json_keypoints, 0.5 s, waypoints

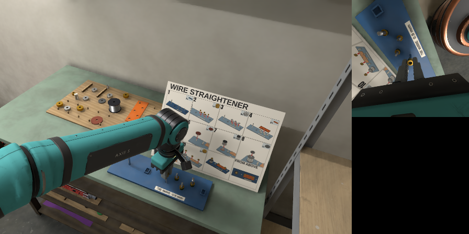R 447 -358 66, 0 0 -100, -80 60 0, 14. Camera -41 -347 763, 74 -4 -67, 1 -100 7
{"arm": {"points": [447.1, -357.9, 186.5, 460.7, -367.9, 66.4, 433.1, -347.3, 66.5]}}

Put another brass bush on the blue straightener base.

{"arm": {"points": [447.2, -357.4, 177.9, 458.3, -365.4, 57.9, 435.9, -348.6, 58.0]}}
